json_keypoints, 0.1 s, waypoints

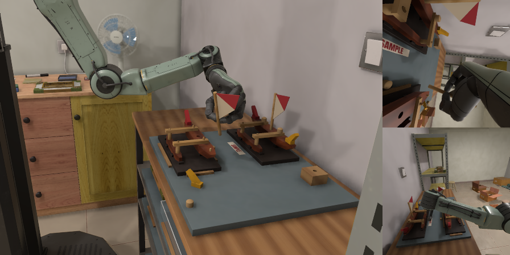R 569 -271 983, -53 -64 -55, 74 -67 7, 0, tips 23 43 129, 25 65 131, 8 55 75, -13 52 68. Camera 337 -1093 1293, 17 92 -36, 98 -17 3
{"arm": {"points": [632.4, -193.6, 1049.1, 561.3, -264.0, 982.1, 576.0, -277.5, 983.6], "thumb": [22.8, 42.9, 128.7], "index": [25.0, 64.6, 131.3], "middle": [8.0, 54.6, 75.1], "ring": [-13.3, 51.9, 67.6]}}

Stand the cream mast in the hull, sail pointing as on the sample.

{"arm": {"points": [603.5, -143.3, 1032.2, 537.2, -230.7, 982.6, 554.0, -242.0, 984.2], "thumb": [23.8, 51.9, 124.7], "index": [26.0, 56.6, 126.2], "middle": [8.0, 54.6, 75.0], "ring": [-13.3, 52.0, 67.6]}}
